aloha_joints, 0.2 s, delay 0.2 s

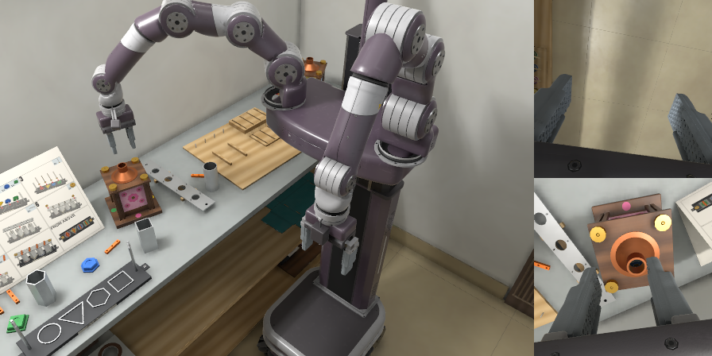R joints 44 42 25 68 0 45 66, 410 -526 284, 0 0 -100, 94 -34 0, 45. L joints 3 12 30 109 0 29 -3, 390 207 332, 0 0 -100, 0 100 0, 94. Torso joints 902. Base. Camera 960 545 1108, -57 -51 -65, -66 75 -1
[0.057, 0.217, 0.516, 1.899, -0.002, 0.510, -0.056, 1.00, 0.767, 0.735, 0.434, 1.179, 0.000, 0.791, 1.147, 0.48, 0.902, 0.000, 0.000, 0.000]

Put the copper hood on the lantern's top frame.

done
